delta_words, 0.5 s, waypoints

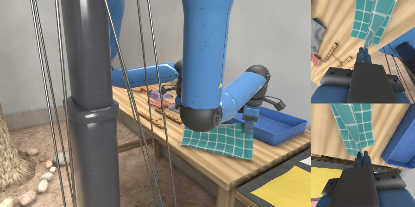R 355 367 786, 10 96 25, 38 -27 89, 6. L 129 366 883, 11 96 25, -38 28 -88, 2. Base. Camera 478, 0 32 95, 100 -1 0

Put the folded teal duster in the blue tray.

R right 14 down 46 away 30 tipnear 2 cw 2 tipleft 1 close 2 L right 18 down 48 away 39 tipnear 2 cw 2 tipleft 1 open 2 B500500500
